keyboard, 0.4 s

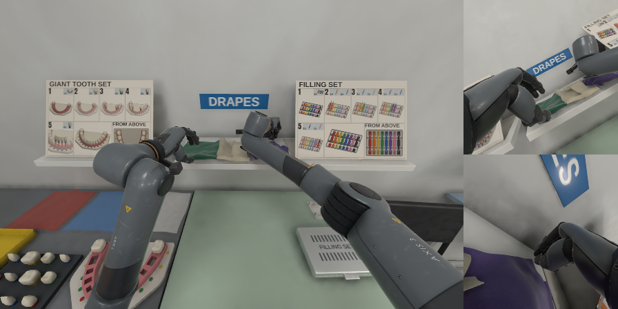R 183 309 700, 42 84 34, 31 -48 82, 0, tips 17 40 123, 24 51 125, 6 50 124, -13 41 61. L -122 249 458, 30 74 60, -8 65 -76, 40, tips 17 -18 123, 26 -75 125, 6 -75 125, -13 -41 66. Base. Head 0 30. Camera 1453, 0 50 87, 100 0 0

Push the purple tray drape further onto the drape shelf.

R> f7 L> x1
